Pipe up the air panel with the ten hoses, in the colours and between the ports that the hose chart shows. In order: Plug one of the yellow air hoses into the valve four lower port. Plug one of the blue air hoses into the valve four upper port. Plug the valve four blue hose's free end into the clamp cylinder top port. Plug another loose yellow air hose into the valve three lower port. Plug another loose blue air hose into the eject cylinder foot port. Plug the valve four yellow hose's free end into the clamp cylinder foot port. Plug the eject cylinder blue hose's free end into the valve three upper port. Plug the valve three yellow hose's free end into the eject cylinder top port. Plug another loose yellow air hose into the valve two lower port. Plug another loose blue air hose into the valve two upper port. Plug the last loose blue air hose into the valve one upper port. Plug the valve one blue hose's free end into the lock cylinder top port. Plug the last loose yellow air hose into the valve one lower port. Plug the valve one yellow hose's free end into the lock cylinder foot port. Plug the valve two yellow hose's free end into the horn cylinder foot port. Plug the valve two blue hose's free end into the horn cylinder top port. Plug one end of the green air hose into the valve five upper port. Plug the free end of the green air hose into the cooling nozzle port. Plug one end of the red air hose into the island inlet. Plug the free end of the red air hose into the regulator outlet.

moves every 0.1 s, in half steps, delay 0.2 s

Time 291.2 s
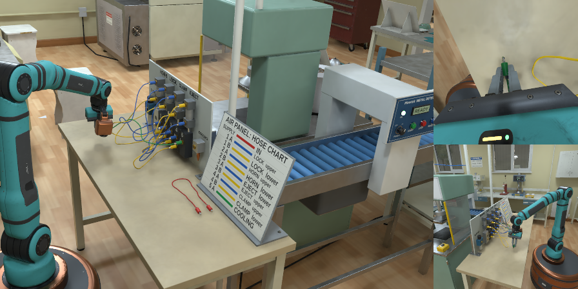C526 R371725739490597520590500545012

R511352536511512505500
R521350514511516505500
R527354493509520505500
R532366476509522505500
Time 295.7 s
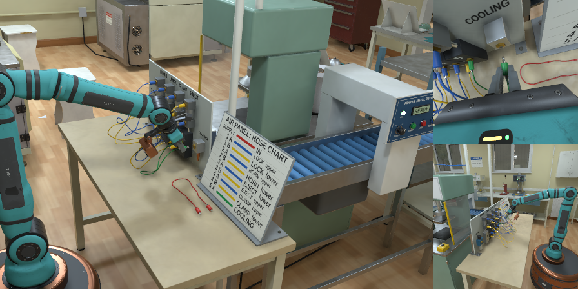C526 R470714673536585539549518415012

hold
R496496501
hold
hold
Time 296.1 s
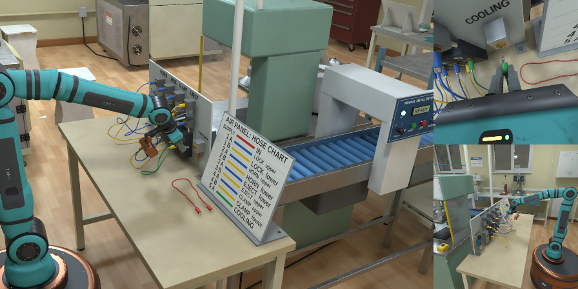C526 R470714673536585539549518415012

hold
hold
R508500502
R515500506
R522500510
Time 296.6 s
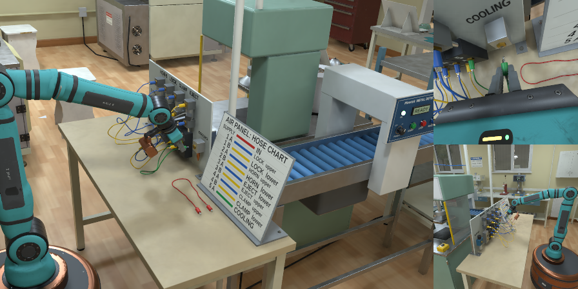C526 R470714673536585539549518415012

R520500512
R518498511
R516498511
R516498511501500498500
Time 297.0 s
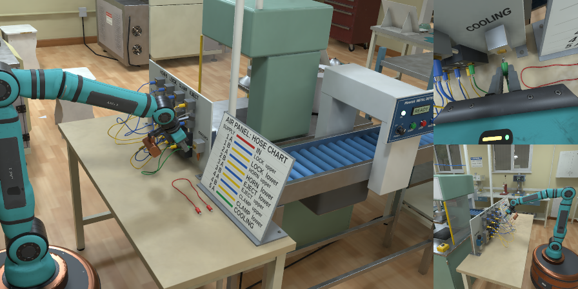C526 R474714675536585539549518415012

R516500511501500496500
R521498514504500493500
R525498515
R523498515505502491500
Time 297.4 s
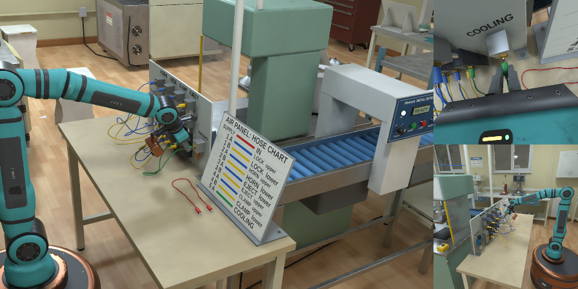C526 R476715677536585539549518415012

R529500516505502491500
R523500515505502491500
R520498512
R509494505502500499500
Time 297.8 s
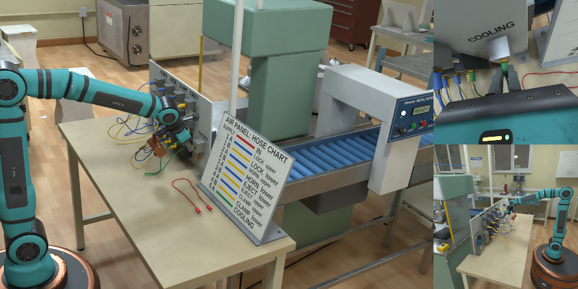C526 R478715677537584540550518415012

R501492498499500502500
R495490496499500502500
R495490496
R495490496500500500500
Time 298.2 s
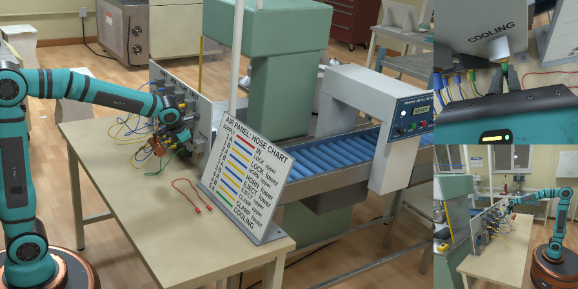C526 R478715677536585539550518415012

hold
hold
hold
R496496499
hold
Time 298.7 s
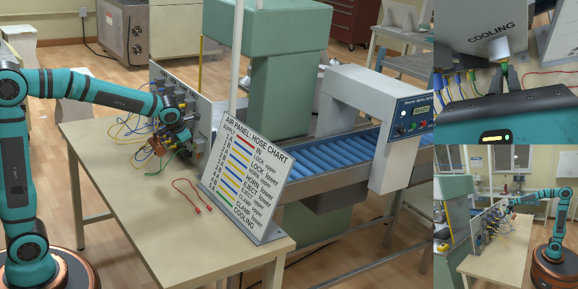C526 R478715677535585539550518415012

hold
hold
R498498499
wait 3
R498498499500500500510
R498498499500500500508
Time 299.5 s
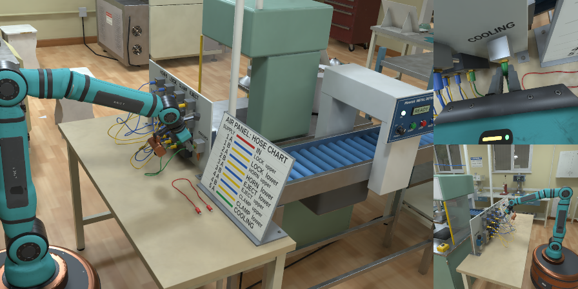C526 R478715677536585539550518415012

hold
hold
R493494496
R474478482500496500500
R452464466498488499500
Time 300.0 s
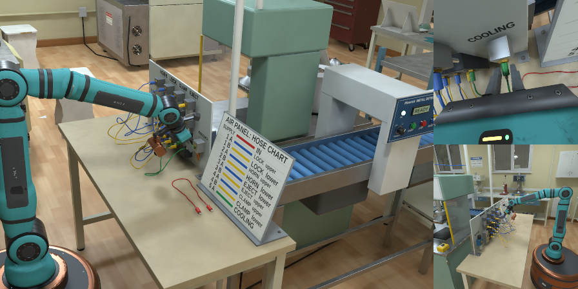C526 R478715677536585539550518415020

R429462451497466497500
R416470443497444497510
R417484439497422497500
R424490437497408497500
